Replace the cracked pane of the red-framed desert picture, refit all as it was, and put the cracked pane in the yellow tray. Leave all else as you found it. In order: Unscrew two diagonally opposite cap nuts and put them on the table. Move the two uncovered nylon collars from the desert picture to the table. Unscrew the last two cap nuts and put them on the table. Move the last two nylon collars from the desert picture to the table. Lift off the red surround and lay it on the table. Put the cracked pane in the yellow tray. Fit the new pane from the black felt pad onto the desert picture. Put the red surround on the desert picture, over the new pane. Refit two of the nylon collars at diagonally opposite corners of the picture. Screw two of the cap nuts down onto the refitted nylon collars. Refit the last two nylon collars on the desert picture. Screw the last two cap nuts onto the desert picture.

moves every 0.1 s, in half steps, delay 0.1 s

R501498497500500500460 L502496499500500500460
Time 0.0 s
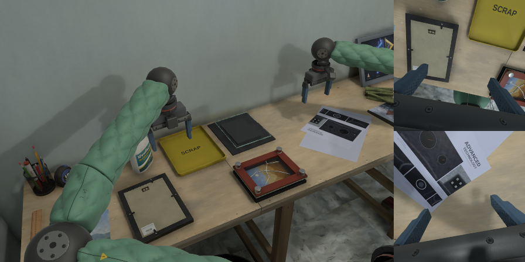C537 R610685536500600500409500458110e723647481 L465659444500600500591500542110e428623324

R498498494500502500460 L506498498500514500460
R493498488500506500460 L513502495500534500460
R484498476500510500460 L525510492500560500460
R471500462501512502460 L540518488500586500468e499512513
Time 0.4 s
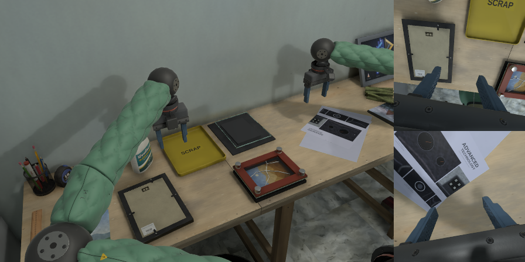C537 R609685535500600500408500461071e722647481 L467659444500600500597500526056e428624325

R462502451501514502470 L552524485500600500500e500512515
R458504444500516500500 L560524482500606500500e499514513
R454504441500518500500 L561528481500606500500e499520520
R452504440498516501500 L564528482500606500500e500518522
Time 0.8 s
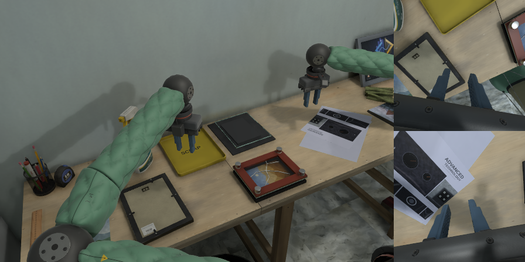C537 R599687523500600501404500472034e718647483 L479666440500600500585500448034e428627326

R452502440498516501500 L564530482500606500500e501516523
R454504441500516500500 L563528480500606500500
R454502441500516500500 L563526480499604498500
R454504441500516500500 L563528480499606498500e504518531
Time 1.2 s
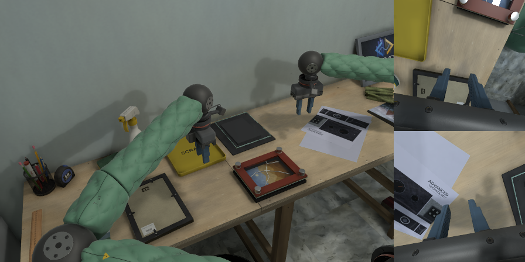C537 R589688511500600500401500484034e712648485 L492672437500600500524500403034e427630329

R454504441500516500500 L562528483500604500500e503514529
R454504441500516500500 L564528482502604499500e505520533
R453506439498516501500 L566528482500606500500e503522533
R454506441498516501500 L561528481500604500500e506520536
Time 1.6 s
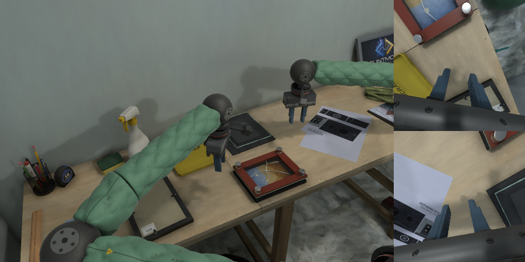C537 R580689500500600500400500494034e706648487 L504678434500600500459500409034e428632333

R456506440500516500500 L564530482500606500500e507518538
R457504442500516500500 L564530482500604500500e508520540
R457504442500516500500e450502510 L564530482500604500500e509522542
R454506441500516500500e447504509 L563530480500606500500e509526542
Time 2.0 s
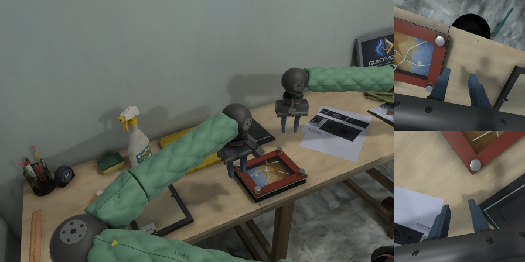C537 R569691486501600500400501508034e694648490 L518686430500600500404500472034e429636341

R455506443501516502500e447506509 L561530481500606500500e512524545
R459508448501516502500 L554526484499604498500e512518540
R471506460500514500500 L545522488499590498500
R482504473498510501500 L531516492500572500500
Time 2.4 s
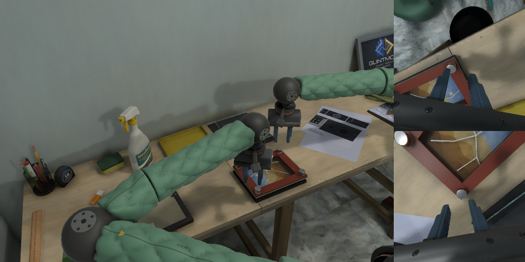C537 R561693476500600501402500519034e685649491 L529692426500600500410500544034e431640348

R492504486498506501500 L517510495500544500500
R498508494 L507508497500518500500
R501506497 L502506499
hold
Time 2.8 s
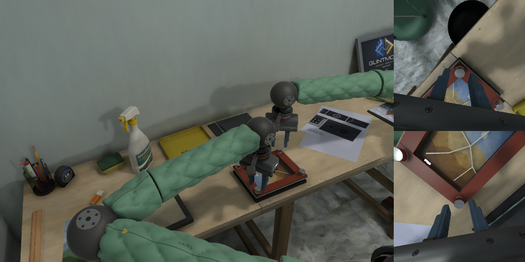C537 R559695474500600500402500522034e683650491 L531695426500600500421500561034e432642350

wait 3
L504496498
R504494498 L504494498
L504494498
hold
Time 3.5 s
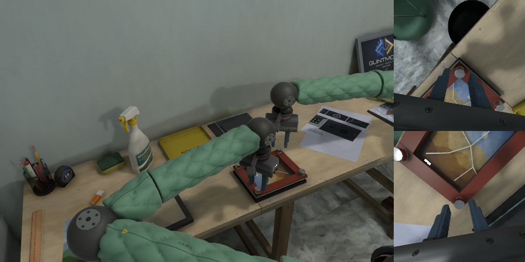C537 R559695474500600500402500522034e683650491 L531695426500600500421500561034e432642350

hold
R503500501 L502500499
R504508505 L504508505
R505520507 L504520509
R504526505 L503526507
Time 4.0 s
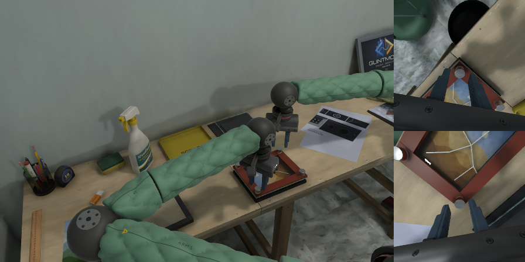C537 R560695474500600500402500522034e684650491 L532695426500600500421500561034e432642351

R503526501 L503528501
R504518498 L503520497
R504512498501500502466 L503510497500502500466
L502502499
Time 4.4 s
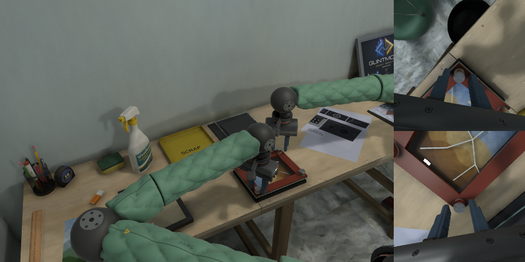C537 R560701475500600500402500522034e684653491 L532701427500600500421500561034e432645351

R502500499
hold
hold
hold
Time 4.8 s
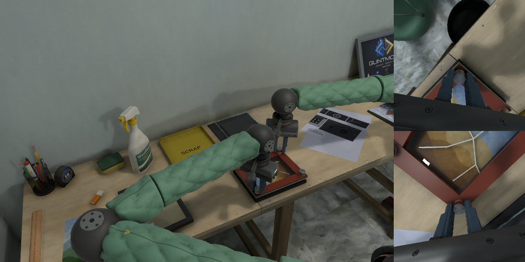C537 R560702475499600500402499521020e685654491 L532702427500600500421500561020e432646351

R502498499500494500500 L502498499500492500500
R502498499500454500500e494498500 L502498499500454500500e502496504
R502498499500412500500 L502498499500410500500
R502498499500392500500 L502498499500390500500
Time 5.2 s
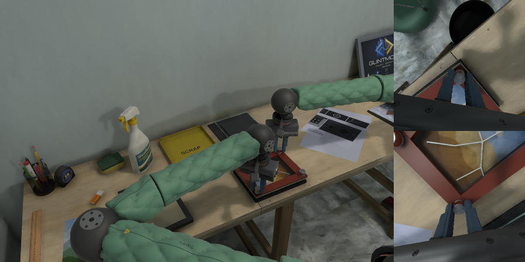C537 R560702475500600500400500491020e685653491 L532702427500600500406500534020e432645351

R502498499500384500500e494504500 L502498499500384500500e501500502
R502498499500384500500 L502498499500384500500
R502498499500386500500 L502498499500386500500
R502498499501386502500e496504500 L502498499500386500500e502504504
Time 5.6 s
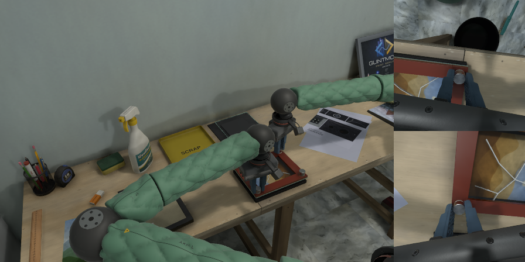C537 R560702475500600500432500426020e685653491 L532702427500600500408500462020e432644351

R502498499501386502500 L502498499500386500500
R504498500501386502500 L502498499500388500500e505498507
R504498500501386502500 L502498499500386500500
R504498500500386500500e498500501 L502498499500384500500
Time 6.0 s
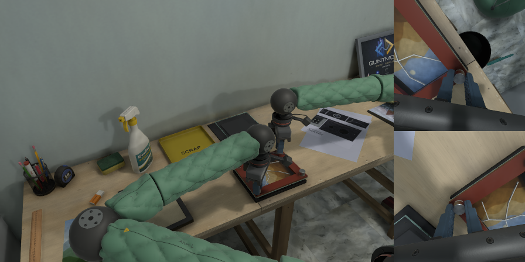C537 R560702475500600500509500400020e684653491 L532702427500600500466500406020e432644351

R503498501500388500500 L502498499500386500500e502500504
R503498501500388500500 L502498499500388500500
R503498501500388500500 L502498499500388500500
R503498501500388500500 L504498498500388500500e502502506
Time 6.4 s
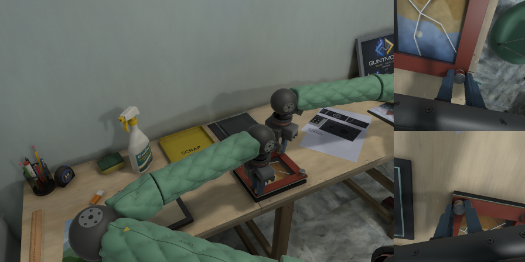C537 R560702475500600500580500440020e684652491 L532702427500600500547500412020e432643351

R503498501500388500500 L504498498500388500500
R503498501500386500500e498504501 L504498498500386500500e502496506
R503498501498386501500 L502498499500386500500
R503498501498384501500 L502498499500384500500
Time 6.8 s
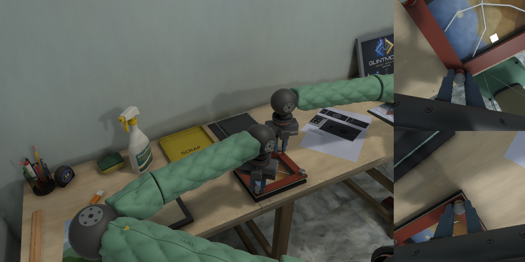C537 R560702475500600500598500518020e684653491 L532702427500600500597500475020e432642351

R503498501500388500500e496504500 L501498497500388500500e501498502
R501498502501386502500 L501498497500386500500
R501498502501384502500e500504500 L501498497500384500500
R501498502501392502510 L502498499500392500510
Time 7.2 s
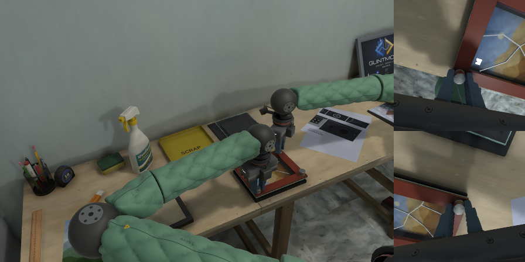C537 R560702475501600500553499585020e684653491 L532702427500600500584500555020e432641351

R500498500499428503507 L502498499500428500508
hold
R502496499500496500500 L504496498500496500500
R504496498500504500500 L503496497500504500500
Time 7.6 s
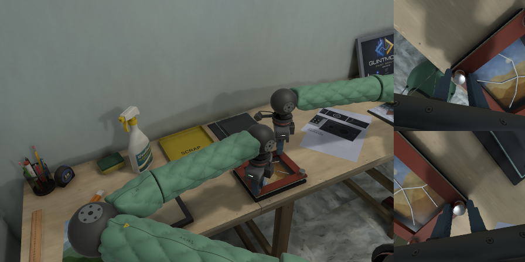C537 R560702475500600500513500599027e684653491 L532702427500600500554500584028e432640352

R502496499500542500500e496500502 L503496497500542500500
R502496499500586500500 L502498499500586500500e502510504
R501496497500608500500 L502498499500608500500
R502494499502612499500 L503494501500612500500e500504504
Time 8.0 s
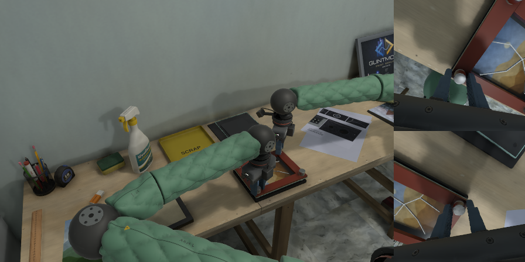C537 R560701475500600500551500586027e685652491 L532702427500600500583500556028e432642351

R504502498500614500500 L502500499500616500500
R502498499500614500500 L502496499500614500500e498506501
R502498499500614500500 L502498499500614500500
R501496497500614500500e494504500 L502496499500614500500e502504506
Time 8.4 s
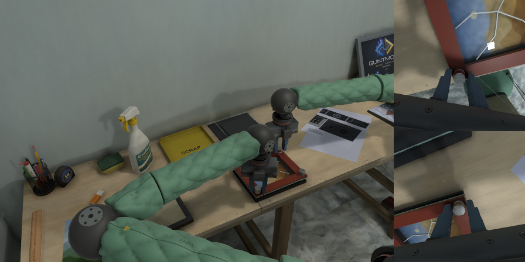C537 R560702475500600500598500520027e685653491 L532702427500600500597500477028e432642351

R501498497500614500500 L502498499500614500500
R502496499500616500500 L502496499500614500500
R502498499500616500500e494506500 L502498499500614500500e499508503
R502498499500616500500 L502496499500616500500
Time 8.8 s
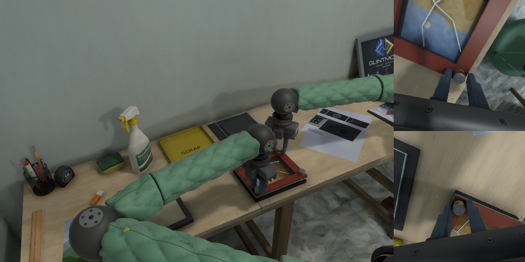C537 R560702475500600500581500441027e685653491 L532702427500600500549500413028e432643351

R502498499500612500500 L502498499501614502500
R502498499500614500500e492504501 L504498498501616502500e500508506
R502496499500612500500 L503498497500612500500
R502496499500614500500 L501496497500612500500e501504502
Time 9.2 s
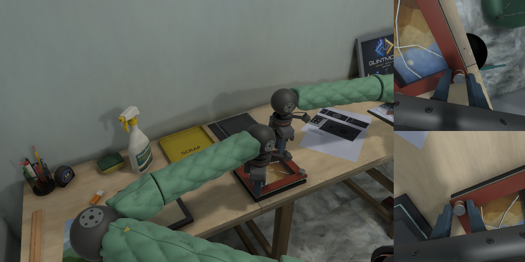C537 R560702475500600500512500401027e685653491 L532702427500600500468500405028e432644352

R504498498500616500500 L502498499500616500500
R502498499500614500500e494504500 L502498499500614500500
R502498499500614500500 L502498499500612500500
R501496497500614500500 L502496499500614500500e502506506
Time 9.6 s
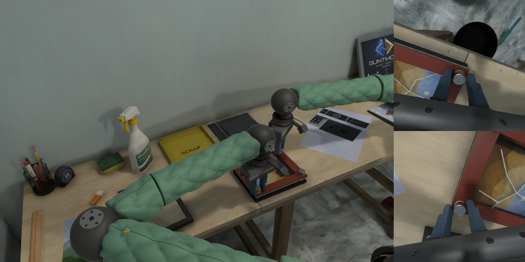C537 R560702475500600500434500425027e685653491 L532702427500600500409500459028e432644351

R501498497500614500500 L502498499500614500500
R502496499500614500500e496504500 L502496499500614500500e502508504
R502498499500610500473 L502498499500612500472
R502496499501578502500 L502496499500580500500
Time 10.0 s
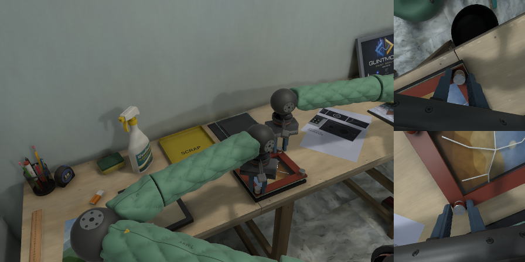C537 R560701475500600500400500498027e684653491 L532702427500600500408500540028e432645351

R502500499501532502500 L504498498500532500500
R502498499500508500500
hold
hold
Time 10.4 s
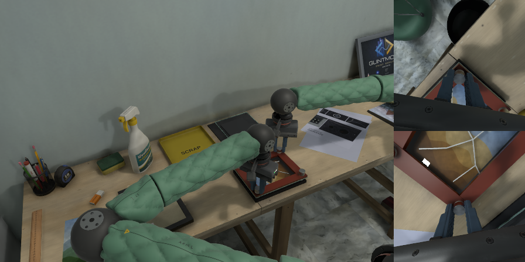C537 R560702475500600500403500522020e684653491 L532701427500600500421500561020e432646352

R502498499500452500500e498500501 L504498498500454500500e502496504
R502496499500406500500 L504498498500408500500
R502496499500386500500 L504498498500386500500
R502498499500386500500e498506501 L502498499500382500500e502502504
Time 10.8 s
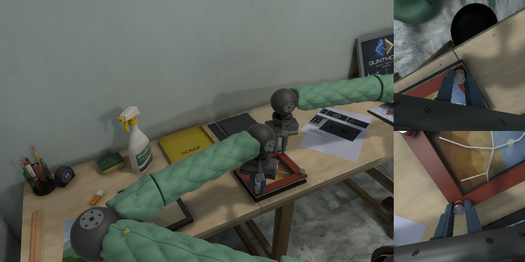C537 R560702475500600500402500479020e684653491 L532701427500600500403500524020e432645352

R502498499500388500500 L502498499500386500500
R502496499498386501500 L502498499500386500500e502502504
R502496499498386501500e498502501 L502498499500386500500
R502498499500386500500 L502498499500386500500e502500504
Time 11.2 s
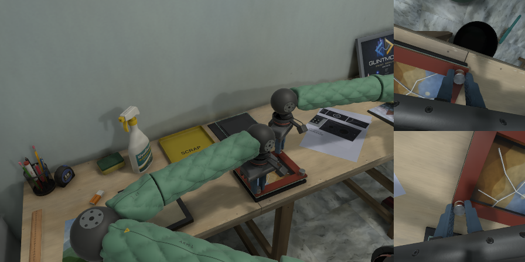C537 R560702475500600500458500409020e685653491 L532701427500600500423500436020e432644351

R502498499498386501500 L502498499500384500500
R502498499498386501500 L501498497500386500500e501496502
R504496498498386501500 L501498497500386500500
R503498497498384501500 L501498497500386500500
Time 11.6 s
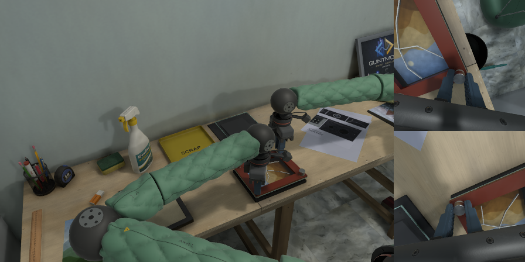C537 R560702475500600500529500404020e685652491 L532701427500600500486500401020e432643351

R503498497498386501500e496506500 L501498497500386500500e501500502
R503498497498384501500 L501498497500384500500
R503496497498386501500 L501498497500386500500
R503496497500388500500e496506500 L501498497500388500500e501498502
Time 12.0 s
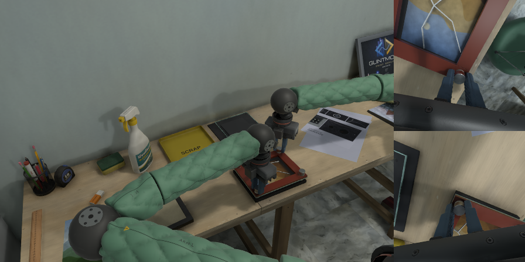C537 R560701475500600500590500457020e685652491 L532701427500600500563500423020e432642351

R502496499500384500500 L503498497500384500500
R502496499500384500500 L503498497500384500500
R502496499500384500500e497502499 L503498497500384500500e502500504
R502496499500388500500 L501498497500388500500
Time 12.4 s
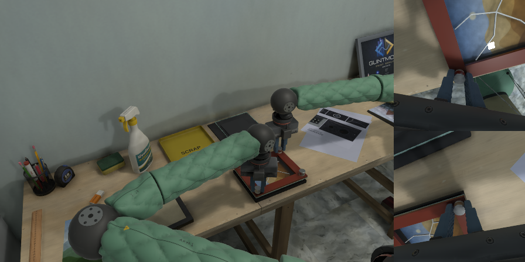C537 R560701475500600500592500539020e685653491 L532701427500600500600500496020e432642351

R502496499500388500500 L503498497500388500500
R502496499500386500500e497504499 L503498497500384500500e502500504
R504498498500392500510 L503498497500390500510
R504498498500428500508 L503498497500428500507
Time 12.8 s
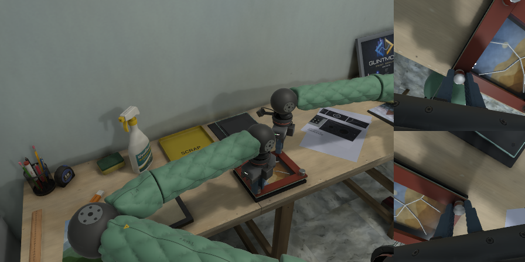C537 R560701475500600500535500594020e685652491 L532701427500600500571500570020e432641351

R502498499500470500500 L503498497500472500500
R502496499 L502498499
R502496499500506500500 L502496499500506500500
R502498499500542500500 L502496499500542500500
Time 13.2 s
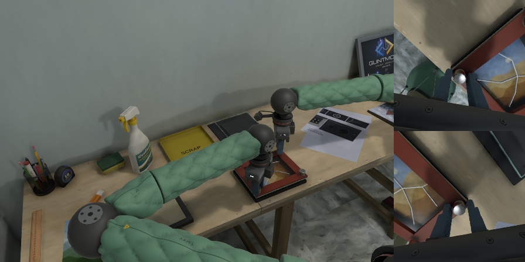C537 R560701475500600500514500599028e685652491 L532701427500600500555500584027e432641351

R502498499500586500500e496504500 L502498499500584500500e502504504
R502498499500608500500 L502498499500608500500
R502496499500612500500 L502496499500614500500
R501498497500614500500e496504500 L502496499500614500500e502510506
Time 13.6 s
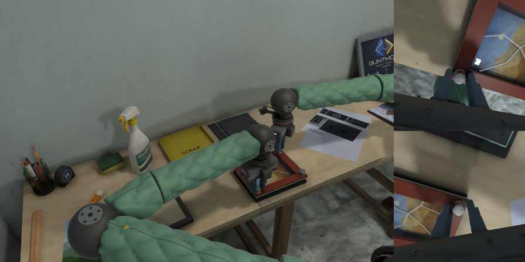C537 R560701475500600500568500574028e685652491 L532701427500600500593500538027e432641351

R502498499500614500500 L502498499500614500500
R502496499500614500500 L502498499500612500500
R504498498500616500500e496506500 L502498499500614500500e502508506
R502498499500612500500 L502496499501614502500
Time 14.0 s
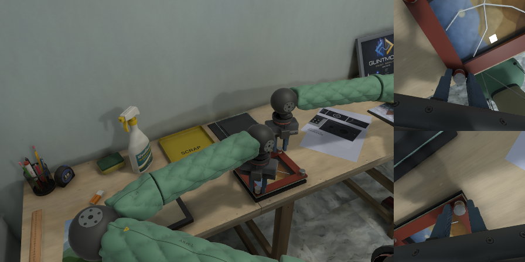C537 R560701475500600500600500499028e685653491 L532702427500600500591499457027e432643351

R502496499500612500500 L504496498501614502500e500504504
R501498497500614500500e494506500 L504498498500612500500
R501498497500614500500 L502496499500614500500
R502496499500612500500 L502496499500614500500
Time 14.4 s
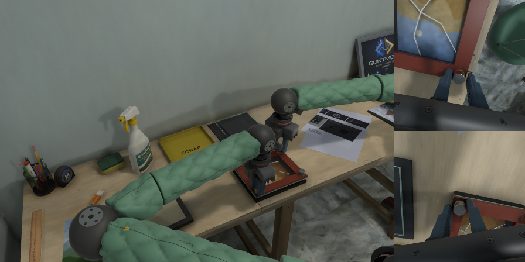C537 R560701475500600500559500419028e685653491 L532701427500600500519500402027e432643351

R504498498500614500500e496506500 L502498499500614500500e502512506
R502498499500614500500 L502498499500612500500
R502496499500614500500 L502498499500612500500e502506506
R502496499500614500500e494504500 L502498499500614500500
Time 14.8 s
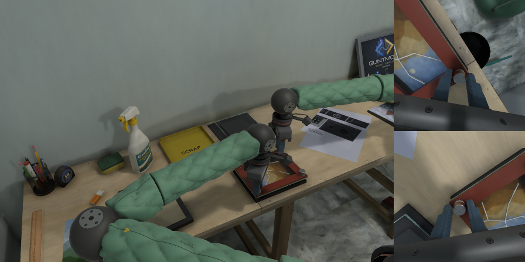C537 R560702475500600500490500400028e685653491 L532701427500600500449500414027e432644351

R502496499500612500500 L502496499500614500500
R502498499500614500500e494504500 L501498497500614500500e502510504
R502498499500616500500 L502498499502614499500
R502498499500612500500 L502496499502614499500e501506502
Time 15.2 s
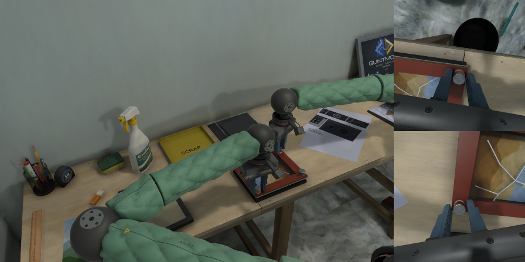C537 R560702475500600500420500441028e685653491 L532702427500600499402500480027e432645351

R502496499500612500500 L502496499500614500500
R502498499500610500472 L504496498500610500473
R502498499500578500500e498506501 L504498498500578500500e499506503
R502498499501532502500 L502498499
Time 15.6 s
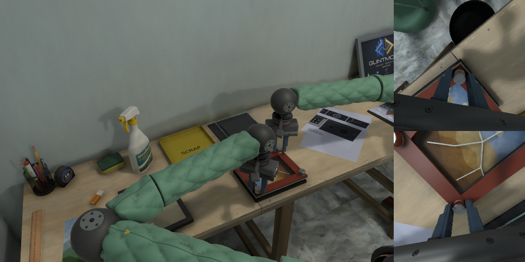C537 R560701475500600500402500519020e684653491 L532701427500600500419500559023e432645351

L502498499500506500500
R502498499500498500500 L502498499500498500500
R502496499500462500500 L502498499500464500500
R501496497501418502500 L502498499500418500500
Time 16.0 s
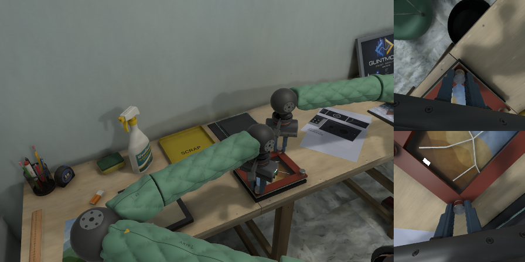C537 R560701475500600500401500512020e684653491 L532701427500600500415500553020e432645351

R501496497501392502500e498504501 L502498499500392500500e502498504
R502496499498384501500 L502498499500386500500
R502496499498386501500e498500501 L502498499500386500500
R502496499498386501500 L502498499500384500500
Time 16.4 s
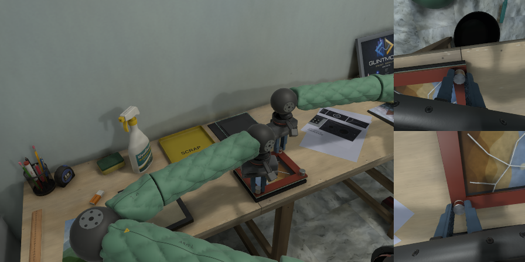C537 R560701475500600500417500445020e684653491 L532701427500600500401500486020e432644351

R502496499501388502500 L502498499500386500500e502496504
R502496499499386503500 L502498499500386500500
R504496498498386501500 L502498499500388500500
R504496498498386501500e496508500 L501498497500388500500
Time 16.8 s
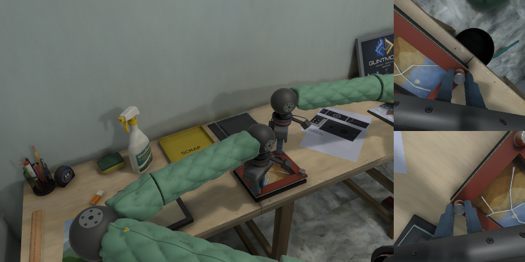C537 R560701475500600500484500401020e685652491 L532701427500600500444500417020e432643351

R504496498498388501500 L501498497500388500500
R504496498498386501500 L501498497500384500500
R502496499500384500500e496504502 L501498497500384500500e504502505
R503496501500388500500 L501498497500388500500
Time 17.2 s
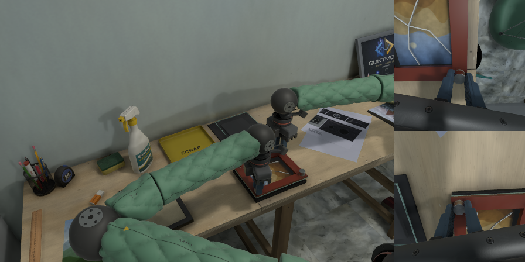C537 R560701475500600500562500422020e685653491 L532701427500600500523500403020e432643351

R503496501500388500500e494504500 L501498497500386500500
R503496501500388500500 L501498497500388500500
R503496501500384500500e494502500 L501498497500386500500e502500504
R503496501500384500500 L501498497500384500500
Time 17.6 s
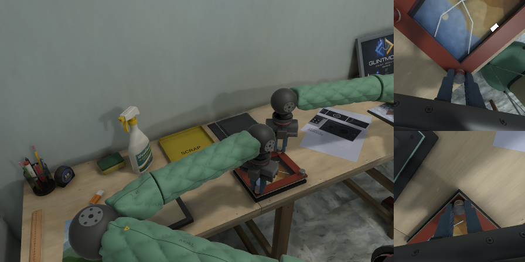C537 R560701475500600500600500493020e685653491 L532701427500600500587500451020e432642351

R503496501500388500500e494502500 L501498497500386500500e502500504
R503496501500386500500 L501498497500386500500
R501496502500386500500 L501498497500388500500e502498504
R500496500500388500500 L501498497500388500500
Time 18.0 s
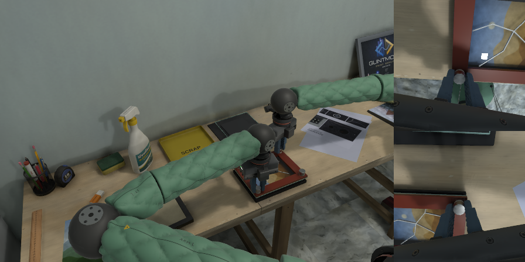C537 R560701475501600500572499569020e684652491 L532701427500600500595500532020e432641351

R502496499498388501510e494500500 L501498497500386500510
R502498499498420501508 L501498497500420500507e502502504
R502498499500462500500 L501498497500464500500
R502496499
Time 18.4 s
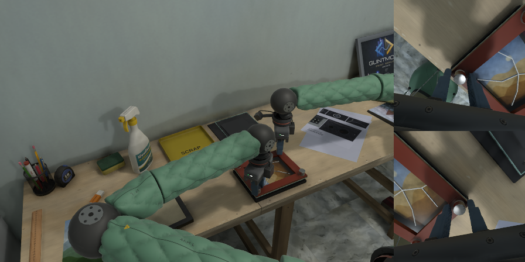C537 R560701475500600500514500599028e684652491 L532701427500600500555501584030e432641351

L504498498
L504496500500500500500
hold
hold
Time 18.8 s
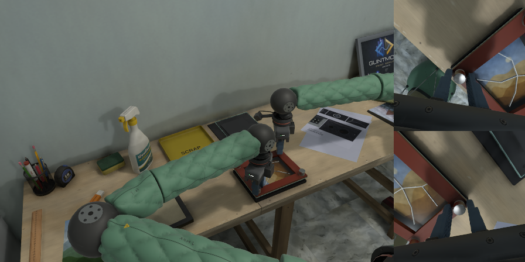C537 R560701475501600500513500599028e684651491 L532701427500600500554500584027e432640351

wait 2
R502496499500546500500 L502498499500546500500
R502496499500592500500 L502498499500592500500e499510503
R502498499500614500500 L502498499500612500500
R501498497500616500500 L501496497500616500500e502508504
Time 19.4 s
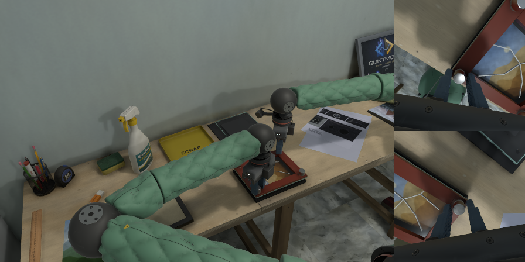C537 R560701475501600500553500585028e684652491 L532701427500600500584500555027e432641351

R501498497500614500500 L501498497500614500500
R502496499500614500500 L502496499500614500500e499508503
R502498499500612500500 L502498499500612500500
R502498499500614500500 L503496501500614500500e499504503
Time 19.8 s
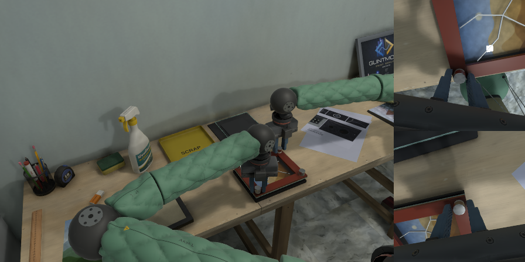C537 R560701475501600500596500529028e684653491 L532701427500600500599500486027e432642351

R503498497500616500500e494502500 L502498499500616500500
R502496499502614499500 L502496499500614500500e502508506
R502494499502612499500 L502496499500612500500
R502496499500612500500 L502496499500612500500e500506504
